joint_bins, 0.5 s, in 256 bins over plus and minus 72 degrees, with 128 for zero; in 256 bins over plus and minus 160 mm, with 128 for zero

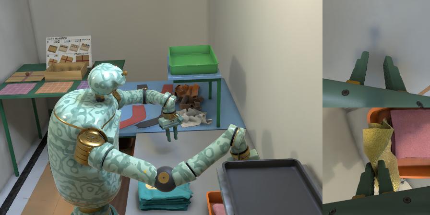R joints 83 23 -35 63 87 -126 152, 701 -277 180, 33 1 -94, -94 0 -33, 8. L joints 68 59 -55 133 123 -128 47, 403 248 97, 7 -1 -100, -90 -43 -6, 27. Torso joints 247. Base. Camera 424 -1491 1027, -4 92 -40, 100 2 -5

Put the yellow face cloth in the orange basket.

114 135 128 147 120 138 129 13 128 128 128 128 128 128 128 64 128 128 128 128
